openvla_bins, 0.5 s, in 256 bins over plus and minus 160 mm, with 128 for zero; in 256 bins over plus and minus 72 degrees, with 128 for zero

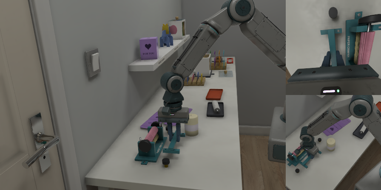R 123 167 1088, 8 95 29, -95 -1 30, 18. Base. Camera 543, -8 -95 -30

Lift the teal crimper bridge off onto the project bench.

131 148 134 128 128 128 2 128 128 128
